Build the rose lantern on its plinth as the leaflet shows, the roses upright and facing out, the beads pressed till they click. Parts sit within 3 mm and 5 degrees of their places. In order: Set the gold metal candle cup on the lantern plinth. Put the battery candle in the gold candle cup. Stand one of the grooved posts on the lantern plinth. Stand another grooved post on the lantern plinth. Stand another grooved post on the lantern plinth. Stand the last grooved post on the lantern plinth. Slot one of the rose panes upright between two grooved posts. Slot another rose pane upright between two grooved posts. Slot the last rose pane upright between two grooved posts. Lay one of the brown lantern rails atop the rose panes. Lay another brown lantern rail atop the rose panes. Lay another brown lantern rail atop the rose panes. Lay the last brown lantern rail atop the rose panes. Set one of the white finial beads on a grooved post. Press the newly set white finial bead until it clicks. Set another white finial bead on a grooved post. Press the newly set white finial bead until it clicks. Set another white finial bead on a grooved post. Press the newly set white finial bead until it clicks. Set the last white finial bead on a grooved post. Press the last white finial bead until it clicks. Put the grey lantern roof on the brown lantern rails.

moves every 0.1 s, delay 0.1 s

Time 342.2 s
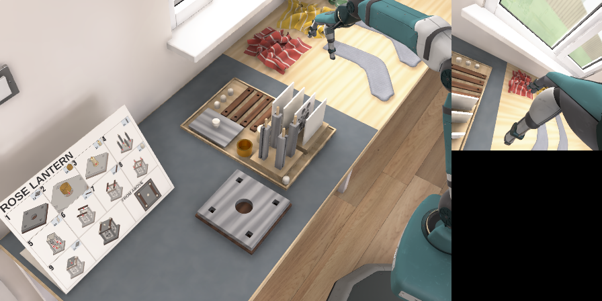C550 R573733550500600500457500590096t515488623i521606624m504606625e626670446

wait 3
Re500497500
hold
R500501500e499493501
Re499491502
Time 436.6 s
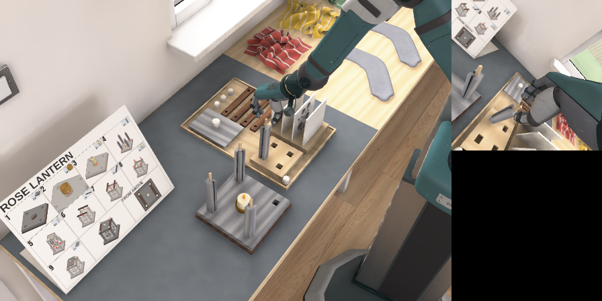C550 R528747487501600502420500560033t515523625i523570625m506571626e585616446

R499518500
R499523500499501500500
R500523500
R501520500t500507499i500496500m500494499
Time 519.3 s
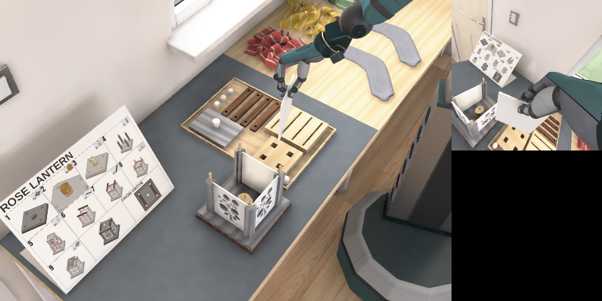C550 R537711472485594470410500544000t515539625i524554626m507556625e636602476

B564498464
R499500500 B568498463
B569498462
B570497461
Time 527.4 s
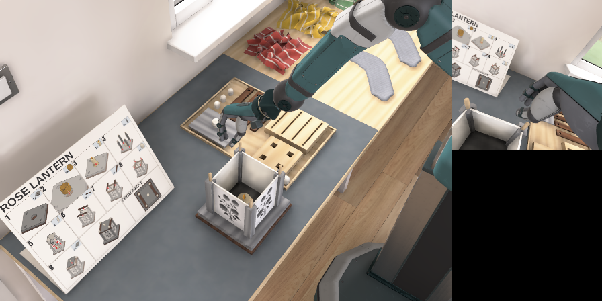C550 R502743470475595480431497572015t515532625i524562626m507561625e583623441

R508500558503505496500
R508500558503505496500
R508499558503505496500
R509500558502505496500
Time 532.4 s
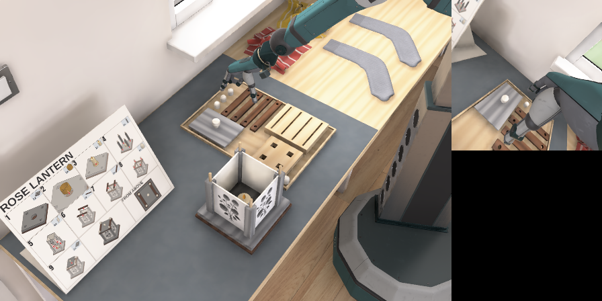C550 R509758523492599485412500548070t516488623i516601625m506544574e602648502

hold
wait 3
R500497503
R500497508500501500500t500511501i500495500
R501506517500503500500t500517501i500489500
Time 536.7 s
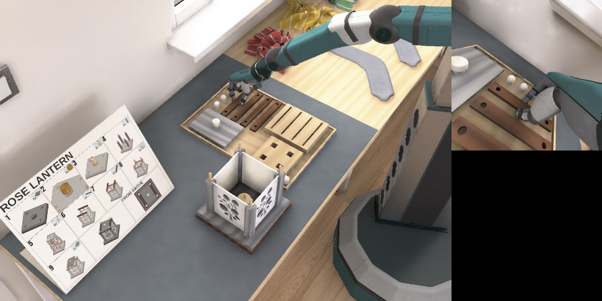C550 R509791551489598486420500560008t515530624i515563625m507544565e604685514

R512468473500497500500i500497499m500500501
R515466466500496500500m500500502
R516465463500495499500m500500503
R516466460500495499500
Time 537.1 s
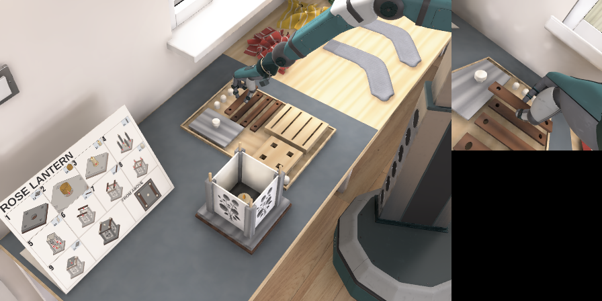C550 R514779539489598486417499556009t516530624i515564625m507544566e602661510

R516466460500495499500
R516467459500494499500
R516467459500494499500
R515467459499494499500t500503500m500500501
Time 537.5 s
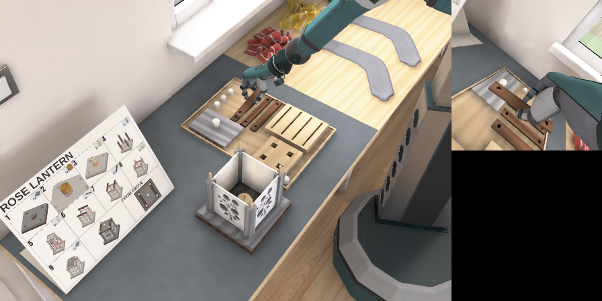C550 R521765523491599486413499550009t516530624i515564625m507544568e605642503

R515467458499494499500
R516468459499494499500
R515469460500494499500
R514471463500494499500
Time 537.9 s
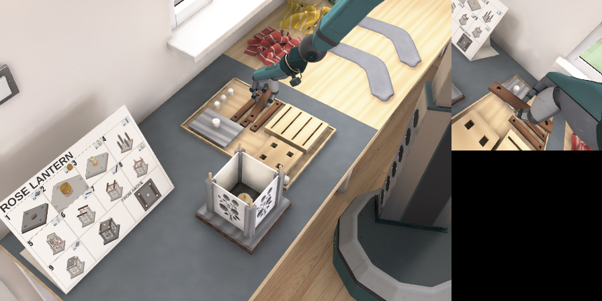C550 R528751507492599485409499542009t515530625i515564625m507544568e611627494

R511477470500495499500
R507484479499497499500
R504491487
R501497494500499500500
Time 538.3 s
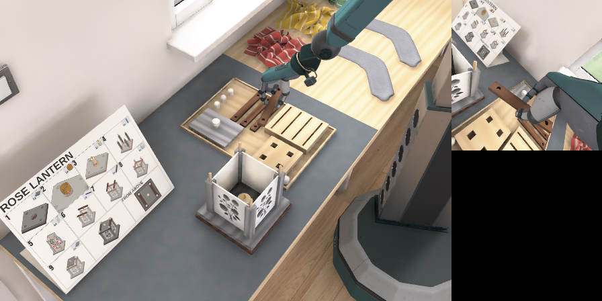C550 R533743497494599484407500537009t515530625i515564625m507544568e615620490

hold
R500500499
hold
B502500498
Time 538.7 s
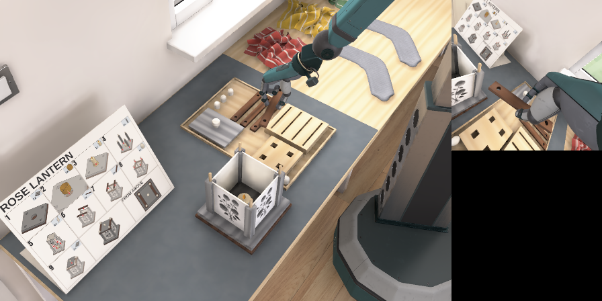C550 R533742496494599484407500536009t515530625i515564625m507544568e615619489

B508500493
B518500487
B529500483
B539500480
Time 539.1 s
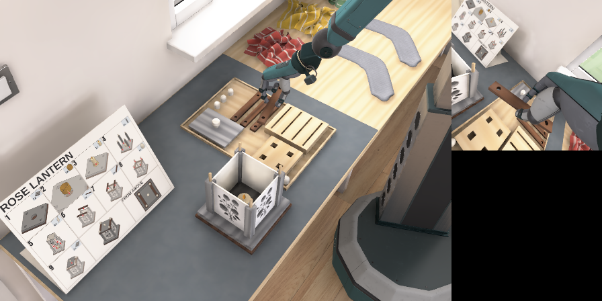C550 R532742497493599484409500541009t515530625i515564625m507544568e614619486

B547500474
R500500500 B554499466
R500500501 B560499460
B565499456
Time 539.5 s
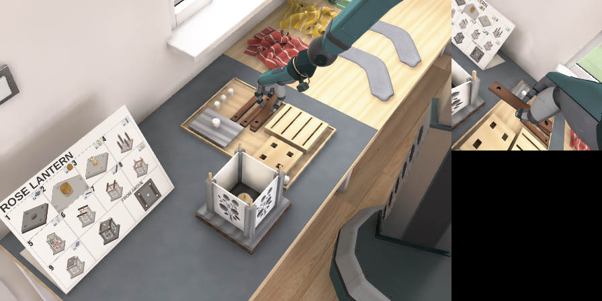C550 R528742492491599485414500551009t515530625i515564625m507544568e608619473

B568499453
B571498448
B571498446
B570498447
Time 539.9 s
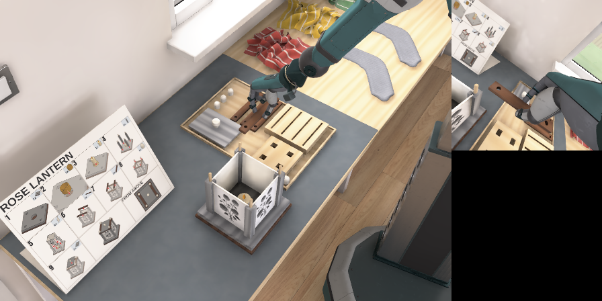C550 R522742487489599487422500563009t515530625i515564625m507544568e598619456

B567498449
R500500501 B564498450
B559498454
B552499459
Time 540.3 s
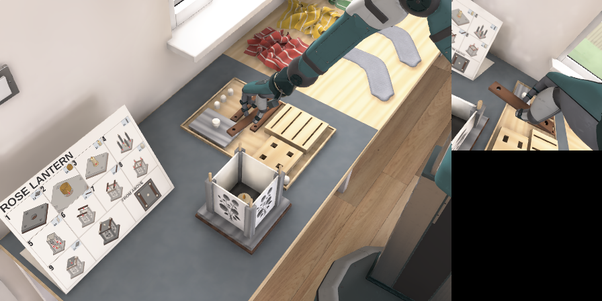C550 R516742483487599489432500573009t515530625i515564625m507544568e587619442

B544499466
B535499472
B526500479
R500500500 B516500488
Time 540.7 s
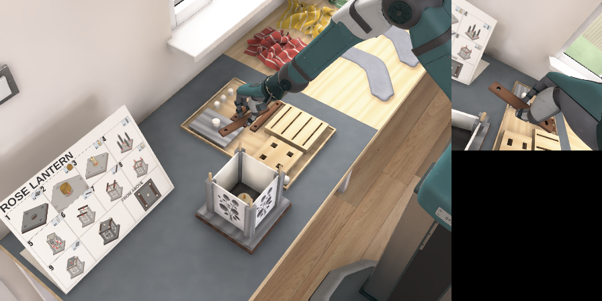C550 R512742482487599490438500578009t515530625i515564625m507544568e580619434

hold
hold
R501500500 B500500500
R502499495500499500500
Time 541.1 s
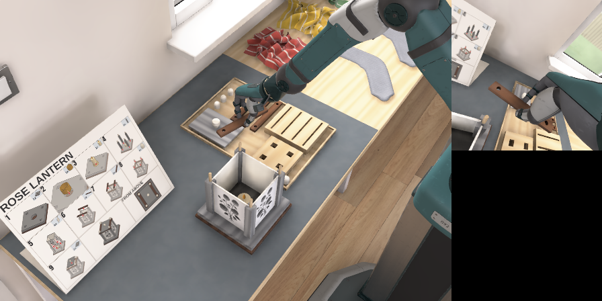C550 R512742481486599490439500579009t515530625i515564625m507544568e579620434

R503499487
R506498477500497500500
R509497467500496500500
R511496458500494499500
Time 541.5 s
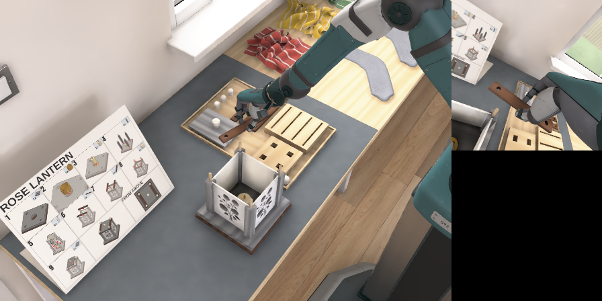C550 R514742473487599490435499576009t515530625i515564625m507544568e580616430

R512497452500493499500t499504499
R513497450500493499500
R513497450499492499500
R512498450499492499500
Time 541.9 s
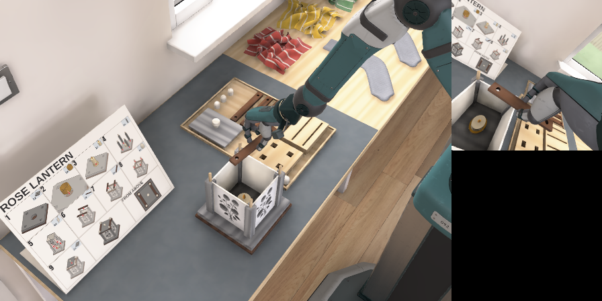C550 R520740453489599488428500569009t514530625i515564625m507544568e582610421

R511499452499492499500
R510500458500492500500
R508502465500493500500
R505505475499496499500
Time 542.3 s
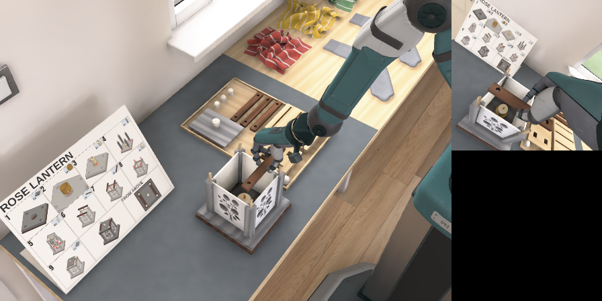C550 R525740436490599488421500561009t514530625i515564625m507544568e583606414

R503507484499498499500
R501505493
R499502497500499500500
hold
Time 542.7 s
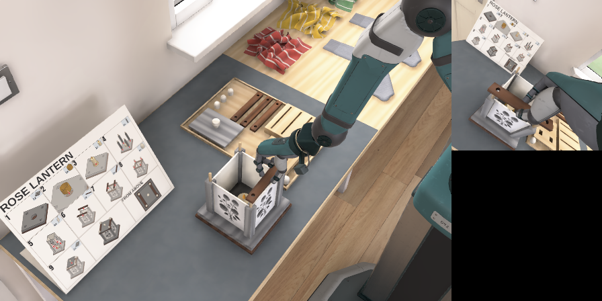C550 R526742432491599487419501559009t514530625i515564625m507544568e581607413

hold
R500500500499501500500
R500501500
R499501500498502500500
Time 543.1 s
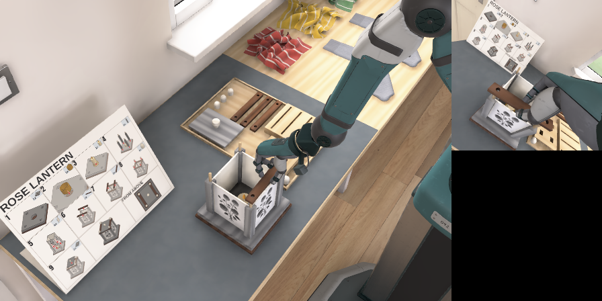C550 R526742432492599486420502560009t514530625i515564625m507544568e581607413

R499501499498502500500
R499502499498502500500
R500503499t501503499i500497500
R500504500499501501500
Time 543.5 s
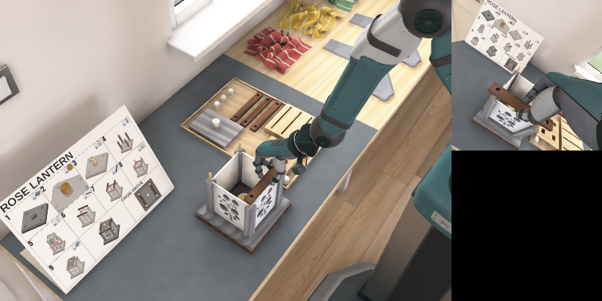C550 R526743431491598484421503562009t514530624i515564625m507544568e580608414

R500506500
R500506500500500500500
R500505500
R500503500
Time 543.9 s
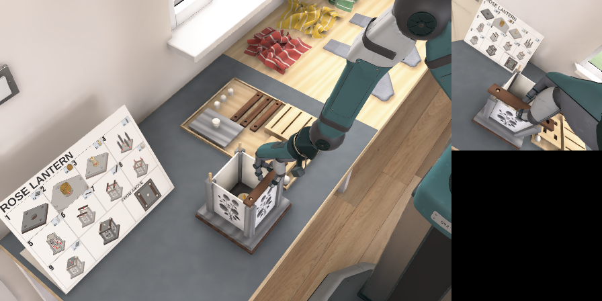C550 R526746431491598484422503562009t515530624i515564626m507544568e579609414

hold
hold
R500502500
R500505500
R501508501
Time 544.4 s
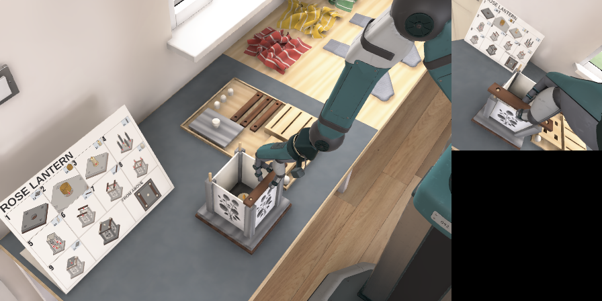C550 R526746431491598484422503562009t515530624i515564626m507544568e578610415

R501510501
R501510500
R500509500
R500506500
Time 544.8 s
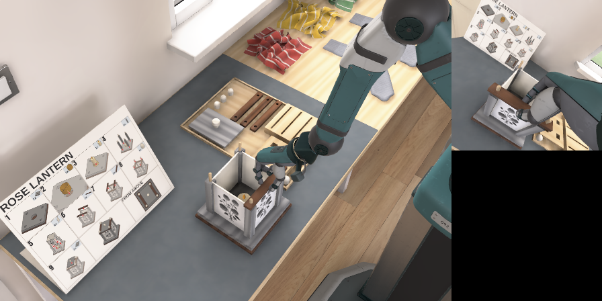C550 R526750431491598484422503562009t515530624i515564626m507544568e575613416

R500504500
R500502500
hold
hold
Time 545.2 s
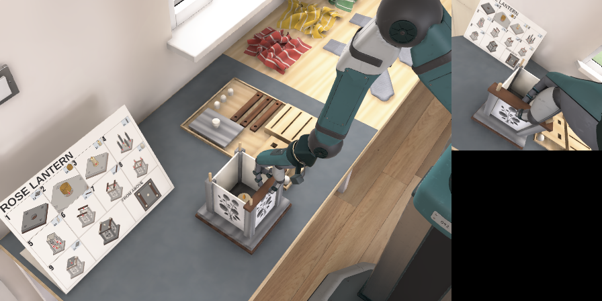C550 R526752431491598484422503562009t515530624i515564626m507544568e574614417

Rt500502500i500498500
Rt500501500i500500501
Rt500498500i500502500
Rt500496500i500504500
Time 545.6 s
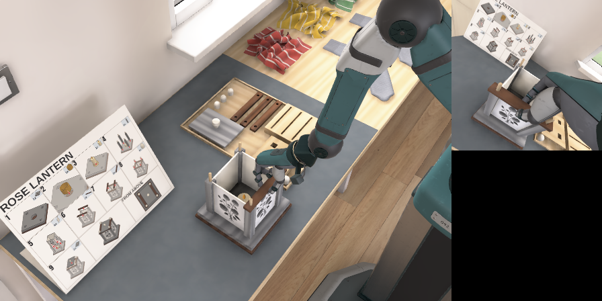C550 R526752431491598484422503562010t515530624i515565627m507544568e574614417

Rt500493500i500507499m500500501
Rt500495500i500505499m500500502
hold
Rm500500502
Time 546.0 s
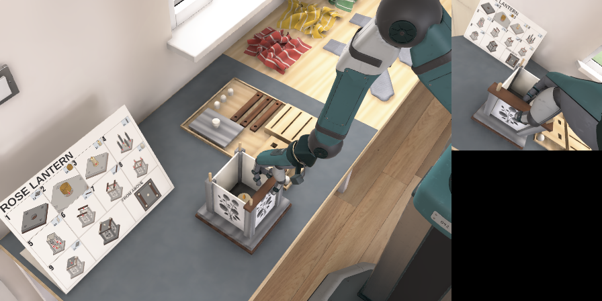C550 R526752431491598484422503562019t514524624i515571625m507544570e574614417

Rm500500502
Rm499500502
Rm499500502
Ri500499500m500500502
hold
R500497501
R500492501m500500501
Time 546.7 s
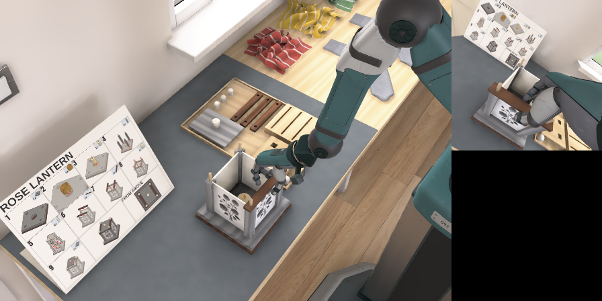C550 R526752432491598484422503562019t514523624i515570625m506544574e574614417

R496485506501499500500
R489479515503498499500
R482480526505497498500
R476485535506495497500
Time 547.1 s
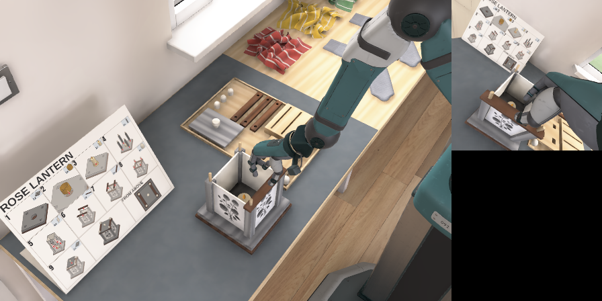C550 R522744437492599487420501560019t514523624i515570625m506544574e579610416

R472491541507494497500
R472496543508494496500
R472498544508493496500
R472499543508493497500
